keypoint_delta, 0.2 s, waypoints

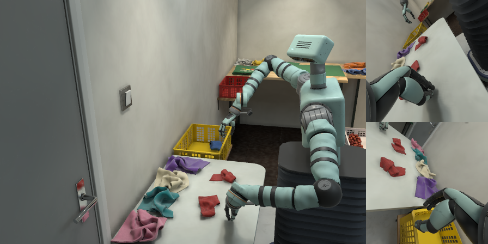R 216 756 1751, 0 100 0, -89 0 -45, 36, tips 13 15 104, 18 64 105, 3 63 105. L 165 864 1163, 0 100 1, 23 1 -97, 0, tips 11 -35 102, 20 -44 106, 2 -44 106. Base. Camera 997, -1 36 93, 100 3 0

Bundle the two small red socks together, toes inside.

R494500477502501501492500501t500499500i500501500m500501500 L498492500510500461492500538t499523501i501478501m500480500
